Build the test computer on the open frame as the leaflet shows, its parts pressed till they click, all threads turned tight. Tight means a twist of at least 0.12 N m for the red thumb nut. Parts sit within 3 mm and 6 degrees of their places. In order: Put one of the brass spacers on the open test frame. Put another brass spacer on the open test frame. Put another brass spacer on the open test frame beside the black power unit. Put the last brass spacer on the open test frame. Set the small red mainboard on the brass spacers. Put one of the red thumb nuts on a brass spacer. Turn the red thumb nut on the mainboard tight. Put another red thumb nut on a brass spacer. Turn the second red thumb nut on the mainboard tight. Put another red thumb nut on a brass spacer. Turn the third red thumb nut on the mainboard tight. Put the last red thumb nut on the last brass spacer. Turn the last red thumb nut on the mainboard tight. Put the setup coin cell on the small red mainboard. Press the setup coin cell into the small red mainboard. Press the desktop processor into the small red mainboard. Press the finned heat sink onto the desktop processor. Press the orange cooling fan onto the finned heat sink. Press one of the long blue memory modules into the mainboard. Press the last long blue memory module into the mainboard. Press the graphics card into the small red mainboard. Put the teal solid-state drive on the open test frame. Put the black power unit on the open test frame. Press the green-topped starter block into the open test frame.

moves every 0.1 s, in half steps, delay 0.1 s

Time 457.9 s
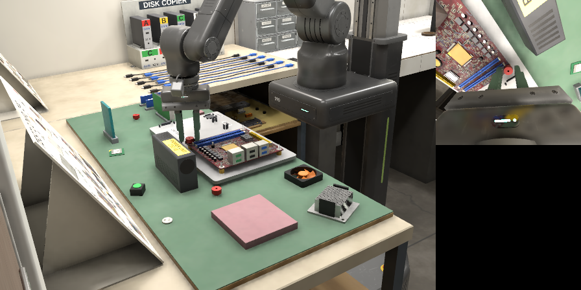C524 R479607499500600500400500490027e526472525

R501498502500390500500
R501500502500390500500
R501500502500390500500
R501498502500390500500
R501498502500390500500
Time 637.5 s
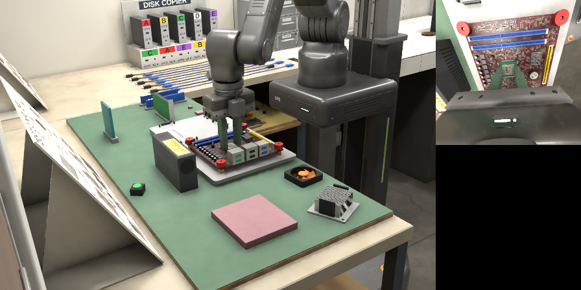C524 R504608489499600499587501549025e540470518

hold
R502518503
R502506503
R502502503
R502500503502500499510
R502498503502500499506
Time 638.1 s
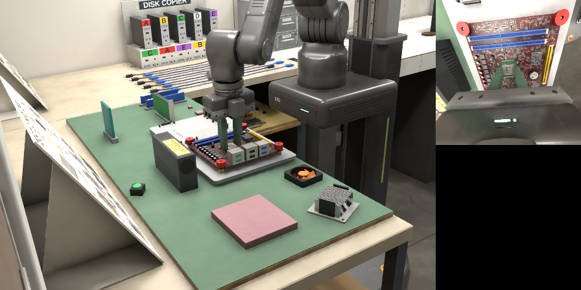C524 R504608489500600500587501549025e541469518

hold
hold
hold
hold
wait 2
R499488503
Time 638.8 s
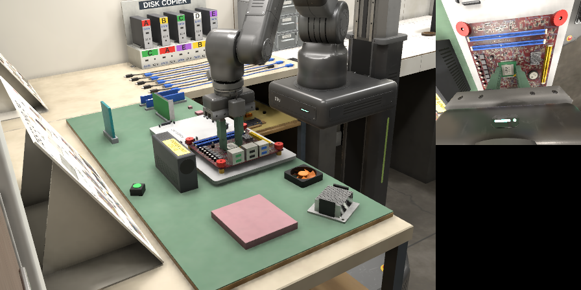C524 R504608489500600500587500549031e541469518

R501476502
R506464494500496500500
R514460485500490500500
R529464467500474500500
R546474448500456500535
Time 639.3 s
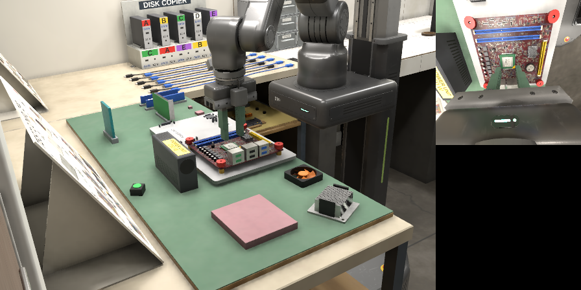C524 R506601486500600500584500554031e544466522

R553484435500444500500
R553492432500436500500
R552498438499434498500
R551500441499434498500
R548500443499434498500
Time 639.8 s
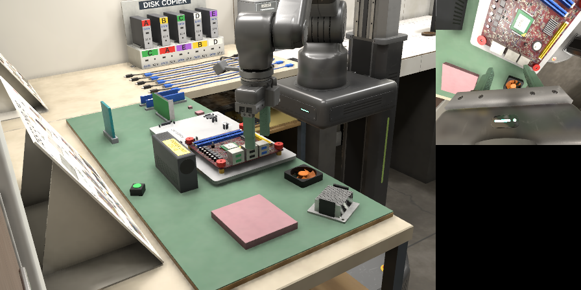C524 R522598467500600501536500593066e555467515

R546500444498434501500
R545500446500434500500
R547500445499432498500
R546498444499432498500
R548500443500434500500
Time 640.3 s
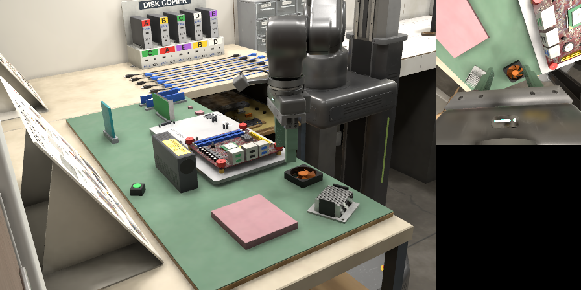C524 R533598453500600500480500598066e560470509

R550500439498434501500
R551504436497436499500
R550508439499442498500
R548514443500450500500
R537522456500464500500
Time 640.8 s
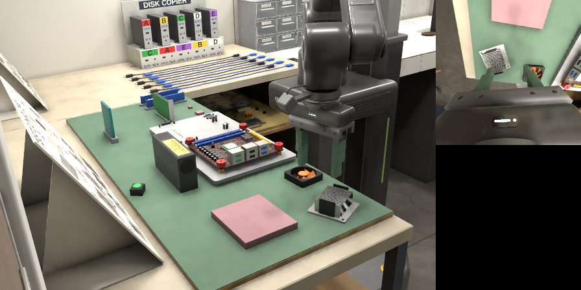C524 R548600434500600500426500567066e569479499

R525528472500478500500
R511524487
R504516495
R501508502497500499500
hold
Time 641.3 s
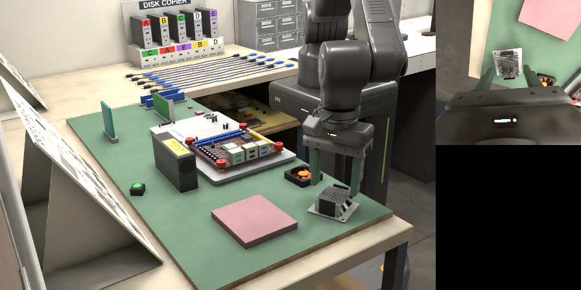C524 R551606429500600500420500559066e571483494

R500498504500500500500
hold
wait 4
R500502500
R500510500
R499520503
